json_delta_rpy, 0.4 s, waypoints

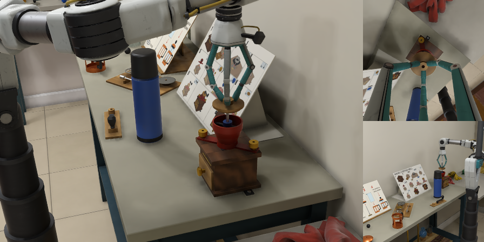R 501 -455 238, 0 0 -100, -100 9 0, 20, tips 0 -17 198, 14 8 198, -14 8 198. Base. Camera -64 -1376 733, 38 80 -46, 90 -44 -4

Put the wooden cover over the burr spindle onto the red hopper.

{"arm": {"position": {"x": -2.2, "y": -4.5, "z": -20.0}, "grip": 0.03, "thumb": {"thumb_x": 0.0, "thumb_y": 14.0, "thumb_z": -4.1}, "index": {"index_x": -17.0, "index_y": -10.1, "index_z": -7.0}, "middle": {"middle_x": 17.3, "middle_y": -11.8, "middle_z": -7.1}}, "base": {"forward": 0.0, "left": 0.2, "turn_left": 0.0}}
